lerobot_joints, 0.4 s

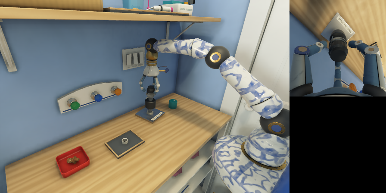R joints -15 47 15 47 -11 87 -98, 613 215 182, 0 0 -100, -55 83 0, 63, tips 0 -40 146, 34 20 146, -34 20 146. Torso joints 502. Camera -77 687 552, 76 -47 -45, -52 -85 2
{"j1.pos": -15.2, "j2.pos": 47.3, "j3.pos": 14.8, "j4.pos": 46.7, "j5.pos": -11.0, "j6.pos": 87.4, "j7.pos": -97.5, "grip.pos": 45, "thumb_x.pos": 0.0, "thumb_y.pos": -39.6, "thumb_z.pos": 146.2, "index_x.pos": 34.5, "index_y.pos": 20.0, "index_z.pos": 146.3, "middle_x.pos": -34.2, "middle_y.pos": 19.8, "middle_z.pos": 146.3, "t1.pos": 501.8}

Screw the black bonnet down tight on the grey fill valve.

{"j1.pos": -13.1, "j2.pos": 47.8, "j3.pos": 20.6, "j4.pos": 46.8, "j5.pos": -15.4, "j6.pos": 87.8, "j7.pos": -145.1, "grip.pos": 36, "thumb_x.pos": 0.0, "thumb_y.pos": -31.6, "thumb_z.pos": 146.2, "index_x.pos": 27.5, "index_y.pos": 16.0, "index_z.pos": 146.3, "middle_x.pos": -27.2, "middle_y.pos": 15.8, "middle_z.pos": 146.3, "t1.pos": 502.4}
